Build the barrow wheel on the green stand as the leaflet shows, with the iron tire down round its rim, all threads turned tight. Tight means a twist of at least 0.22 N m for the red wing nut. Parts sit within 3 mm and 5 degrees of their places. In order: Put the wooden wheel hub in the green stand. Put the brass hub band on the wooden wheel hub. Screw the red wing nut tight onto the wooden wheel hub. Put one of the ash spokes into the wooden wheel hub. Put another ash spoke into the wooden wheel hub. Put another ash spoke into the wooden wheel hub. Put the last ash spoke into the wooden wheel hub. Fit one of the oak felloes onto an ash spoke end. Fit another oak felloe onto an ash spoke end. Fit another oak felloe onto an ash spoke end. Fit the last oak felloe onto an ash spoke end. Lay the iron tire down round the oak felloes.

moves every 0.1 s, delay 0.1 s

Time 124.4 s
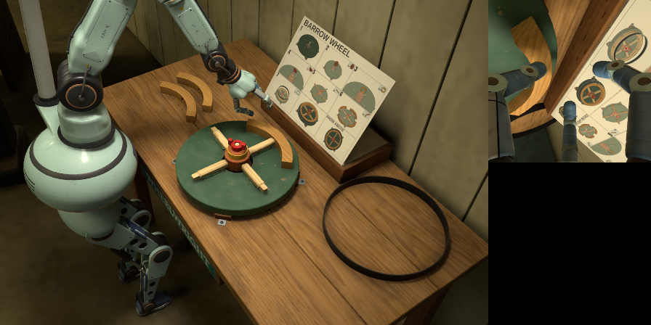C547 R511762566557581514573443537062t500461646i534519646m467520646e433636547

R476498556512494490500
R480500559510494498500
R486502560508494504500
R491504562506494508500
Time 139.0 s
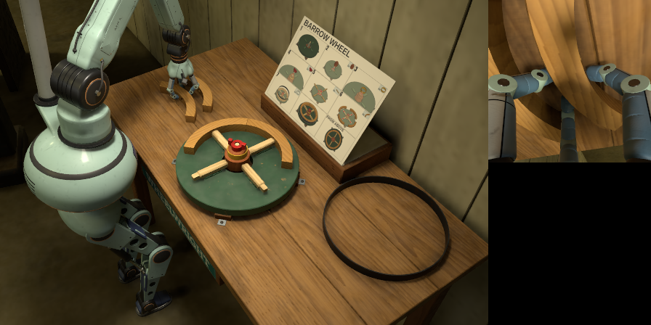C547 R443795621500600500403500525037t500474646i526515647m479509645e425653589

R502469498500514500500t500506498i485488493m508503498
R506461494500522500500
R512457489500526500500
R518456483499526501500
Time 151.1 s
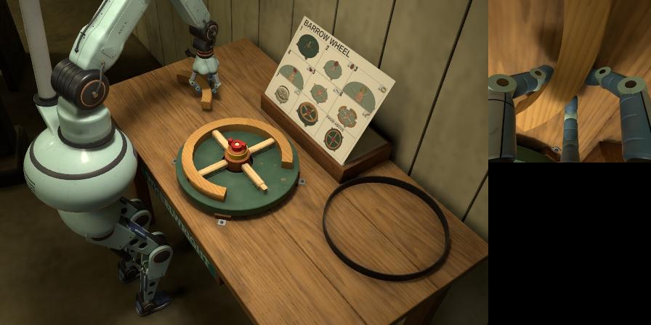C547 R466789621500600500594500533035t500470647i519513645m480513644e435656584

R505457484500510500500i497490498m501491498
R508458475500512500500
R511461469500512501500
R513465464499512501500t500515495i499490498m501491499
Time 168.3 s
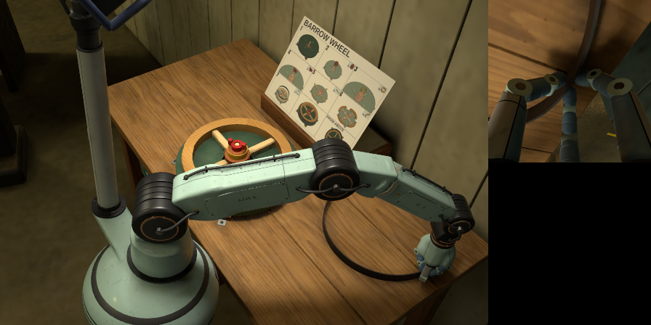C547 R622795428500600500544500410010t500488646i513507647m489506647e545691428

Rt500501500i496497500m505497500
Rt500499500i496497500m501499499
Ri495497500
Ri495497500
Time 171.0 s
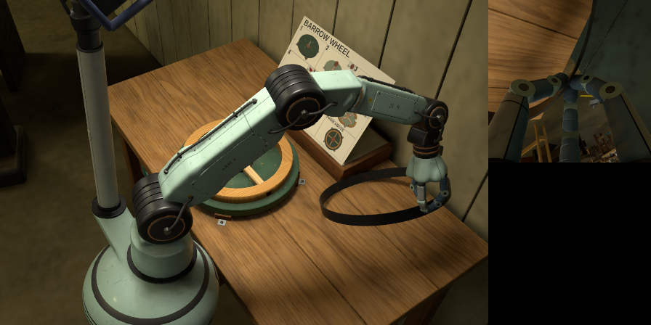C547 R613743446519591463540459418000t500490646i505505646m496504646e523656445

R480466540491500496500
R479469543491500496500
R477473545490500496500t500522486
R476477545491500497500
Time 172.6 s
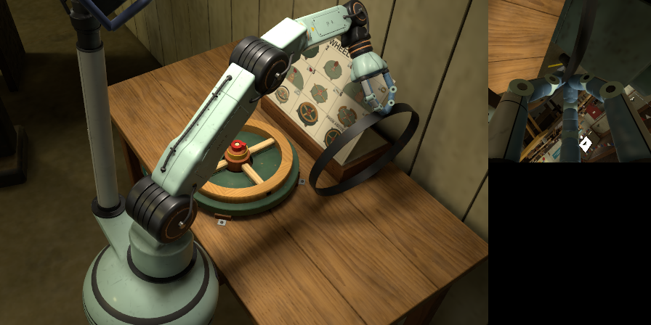C547 R589709495534563431528422443001t500486648i506504646m496504645e507660476

R501489498
R504478494
R506468491501500500500
R506461489
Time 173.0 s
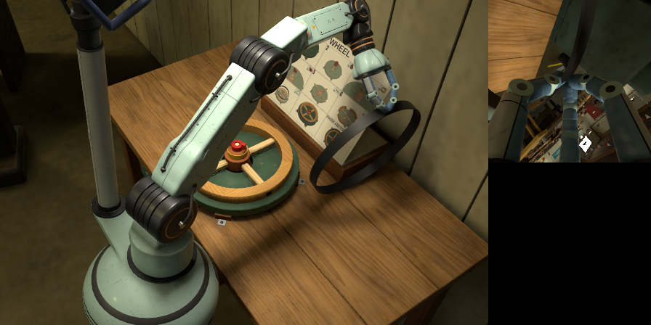C547 R590704494534563431528423443001t500486648i506504646m496503645e507659475

R508454486501498500500
R507449485500495500500
R495449491500491500500
R483456498501489501500
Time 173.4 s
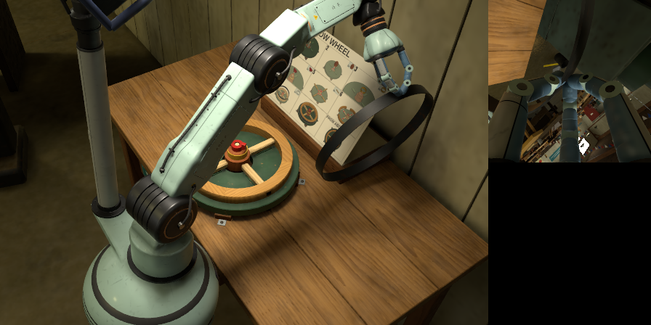C547 R593685488537563432530422444001t500486648i506503645m496503645e507656471

R485472501501492500500
hold
R500500501
hold
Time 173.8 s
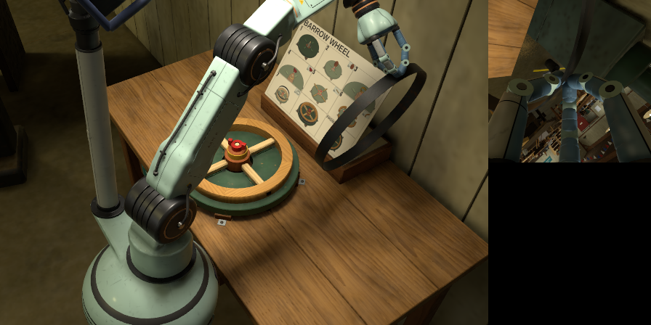C547 R588674488545563436536422448000t500486648i506502645m496502645e500647466

R499498499501501501500 B499500500
B490501500
R499499500501500501500t500528483 B475503500
B462505500
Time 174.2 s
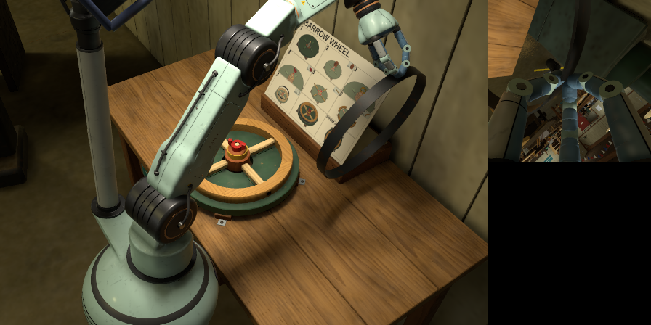C547 R588675487544563436536423448001t500485648i506502645m496502645e496648465

B457505500
R495495498 B463504500
B477503500
hold
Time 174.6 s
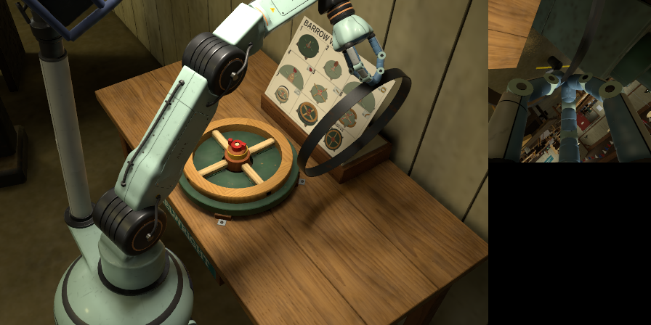C547 R571673479544564437536423447001t500485648i505502645m496501645e484648458

hold
hold
hold
hold
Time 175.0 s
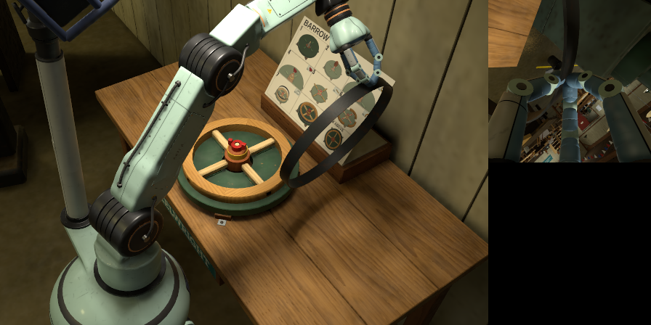C547 R571674479544564436536423448001t500485648i507501645m497502645e482647458

hold
hold
R477490505501492501500i474487479
R454483509501484501500
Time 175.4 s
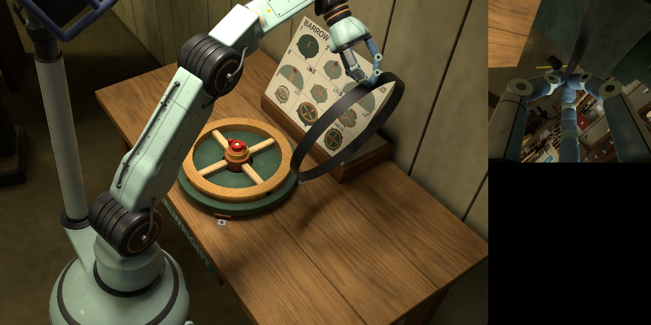C547 R571674479544564436536423448001t500485648i505502645m496501645e482648458

R441481510501480500500
R442487511501480501500
R445491511502481502500
R447494511502481502500
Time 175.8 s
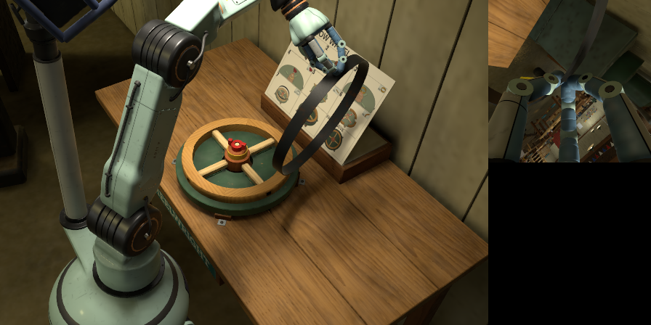C547 R549668484560563450548422460001t500485648i505502645m495501645e462631444

R446496510501481501500
R445498510501481501500
R445500511501482502500
R446501512501482502500
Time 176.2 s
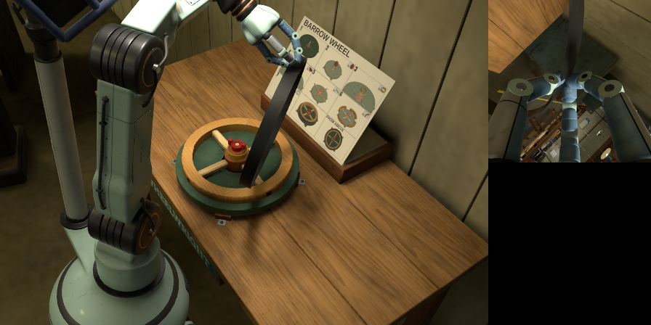C547 R526667490572563470558422475001t500485648i506501645m497502645e449624427

R447503512500482502500
R446505511500481502500
R447508511501481502500
R448510511501481502500
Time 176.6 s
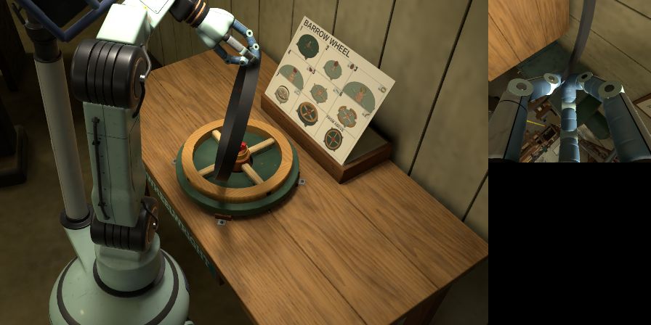C547 R502669496577563492562422493001t500485648i505501645m496500645e445622414

R449513510500481502500
R449516510499481502500
R451521511500481502500
R456525510500481502500
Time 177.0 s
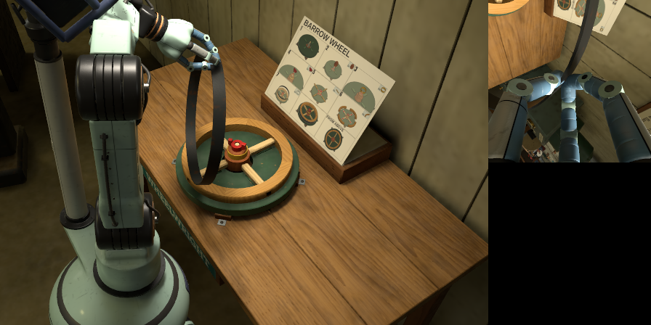C547 R480676501576563515562422512001t500485648i505501645m496501645e447622407

R467529507500481502500
R478530504500482502500
R488525502500485501500
R495519501499489501500
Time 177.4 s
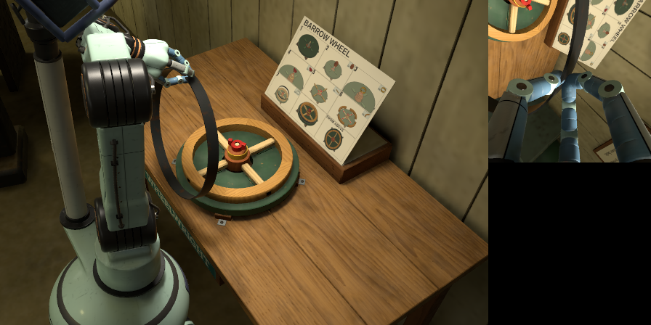C547 R465688505569563536556422528001t500485648i506501645m496501645e450623404

R499510500
hold
hold
hold
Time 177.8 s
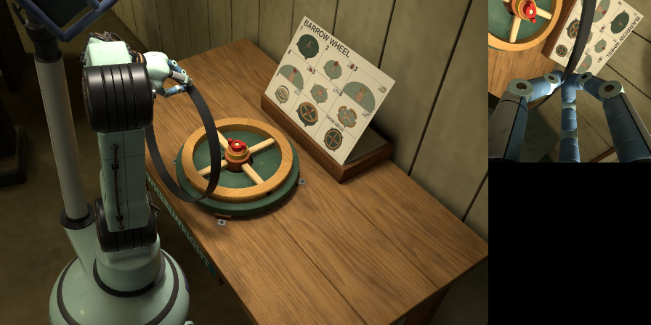C547 R463694506565563542553422534001t500485648i506501645m496501645e450623402

R509498504
R517499508
R515501508
R510504506500500502500
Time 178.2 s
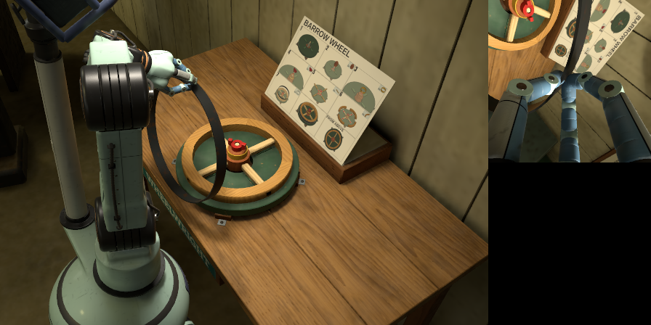C547 R467694507565563542553423534001t500485648i506501645m496501645e449623403

R513506508499500503500
R519507512497500504500
R526509517496500506500
R531511521495500507500
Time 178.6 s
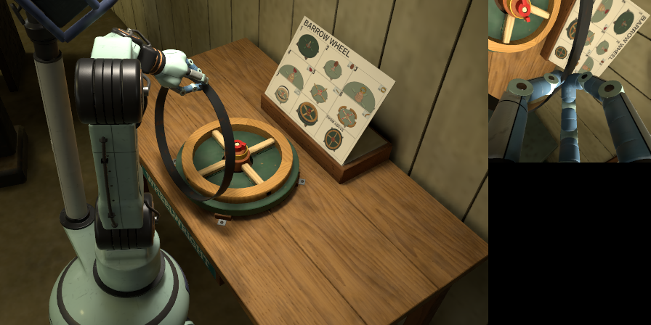C547 R474697511563566541556425535001t500485648i506501645m496501645e446622406

R536513523495499508500
R538517525495499509500
R539522525494500510500
R539526525494500510500
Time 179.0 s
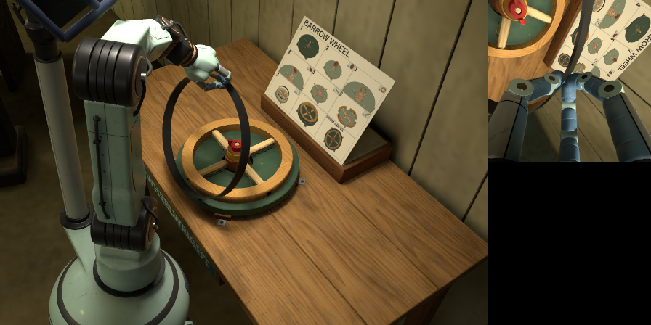C547 R492706523553577535565437541000t500486648i506501645m496501645e446623424

R539530524494500509500
R537532523494500509500
R534535522494499510500
R532538521494499510500
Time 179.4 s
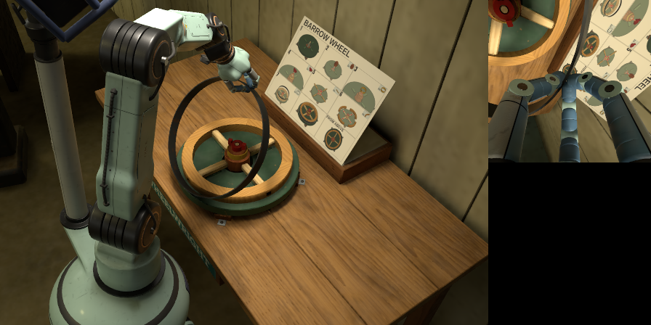C547 R507718532543586528573449546000t500487648i506502645m496501645e453627440

R530541519493500510500
R527542518494500509500
R524543516494500509500
R521542514494500509500
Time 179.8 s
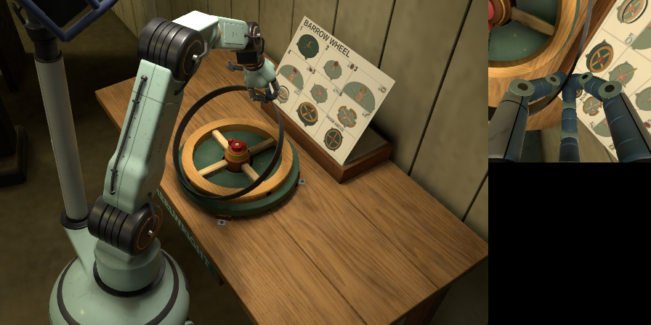C547 R520736540529594520579465550000t500488647i506502645m496502645e465639458

R517540512495499508500
R513535510496499507500
R510529507497500506500
R507523505498500505500
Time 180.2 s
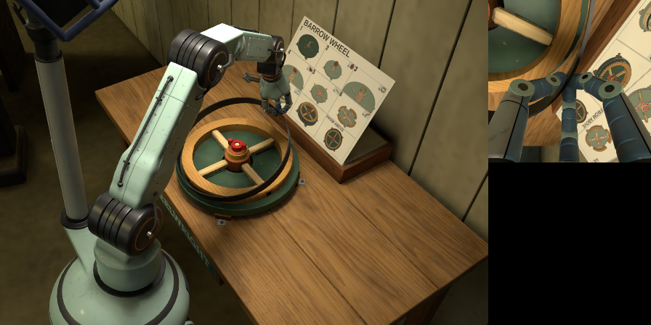C547 R528755546516598511583480553000t500488647i506502645m496502645e478657473

R503512503499500503500
hold
hold
R500498499500500499500t500524485
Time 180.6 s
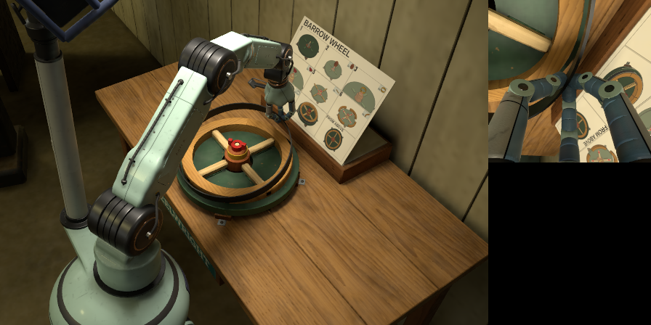C547 R530761547513599509583484553000t500488647i506502645m496502645e480660475

hold
R500502502499500501500
R502507505498500502500
R504512506498500503500
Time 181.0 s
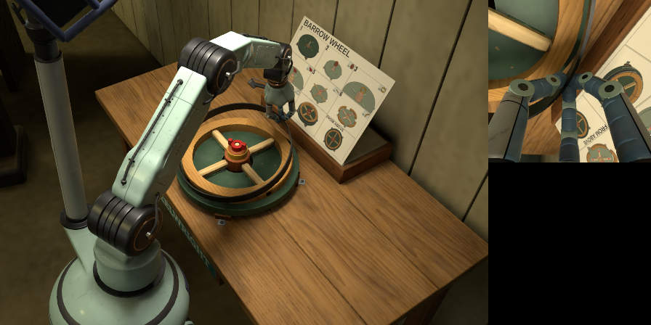C547 R530761547513599509583484553000t500488647i506502645m496502645e480661475

R505515505498500504500
R505515504498500504500
R504514503498500503500
R503512502499500502500
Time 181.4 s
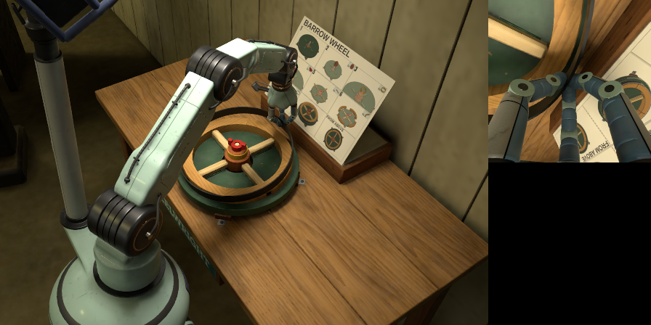C547 R532767549508600505584490554000t500488647i506502645m496501645e483669479

R502510501499500502500
R501508501
R500508501499500502500
R500507500
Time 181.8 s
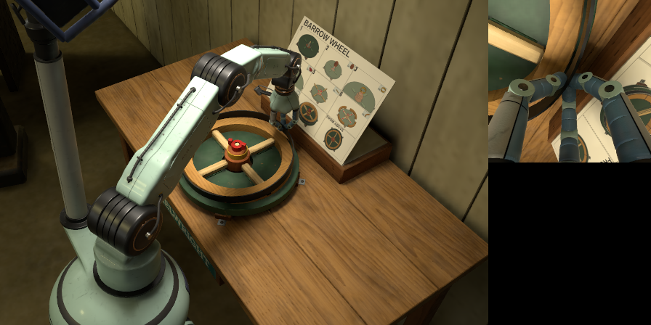C547 R533773549505600503584494554000t500488647i506502645m496502645e485676482

R500507500499499501500
R500505500
R499501500500500501500
hold
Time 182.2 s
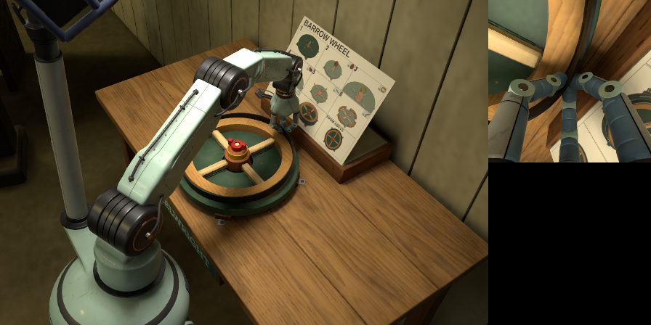C547 R533776550503600502584496555000t500489647i506502645m496502645e486678482

hold
R500500500t500518490i480489485m520489485
Rt500506497i493496496m507496496
Rt500499500i501501500m499501500
Rt500497500i502501500m497502500
Rt500495500i503502500m496502500
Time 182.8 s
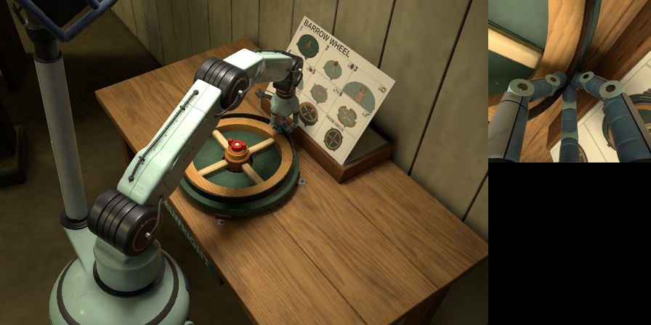C547 R533776550503600502584497554003t500487647i508504646m494503646e486678482

Ri503501499m497501499
hold
Rt500498500
Rt500498500
hold
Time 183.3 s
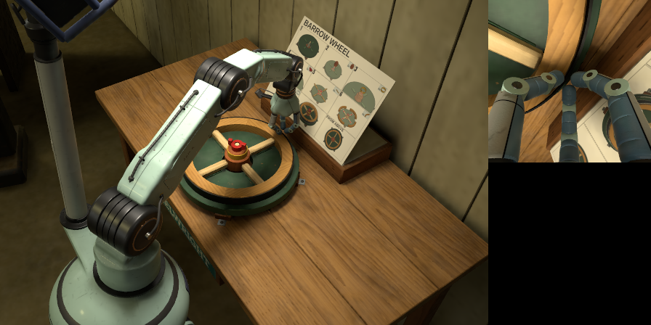C547 R533776550503600502584497554010t500482647i511505645m491504645e486678482

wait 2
R500489499502500499500t500486500i512508501m486508501
R499477498504500497500t500478499i517511501m481512501
R495466493506500496500t500486499
R491459487509500495500t500495500i510507501
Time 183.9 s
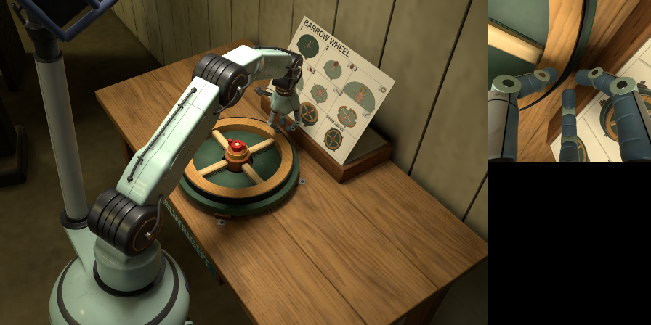C547 R533771549505600505584493554031t500471647i518510646m482510646e485673480

R484455476511499494500t500502501m495503501
R478456467512499494500
R474459461513500493500t500501500
R472463458513500493500
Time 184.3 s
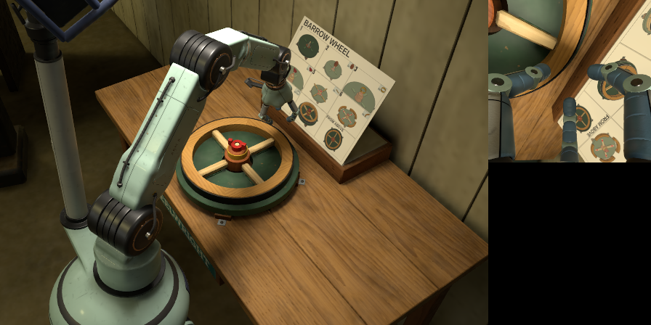C547 R526752540514597522582477552050t500466647i528516647m472516647e475648464

R471466457513500492500
R471468457514500492500
R473473461514500491500
R477479466514500491500
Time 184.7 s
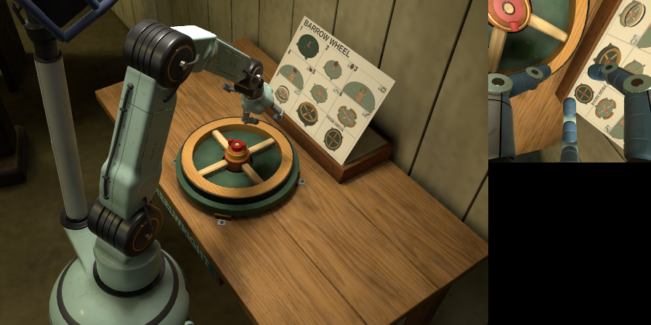C547 R512734520528585545577452543050t500467647i528517647m471516647e455626433

R482485474511500493500
R488490481508501494500
R493495491505500497500
hold
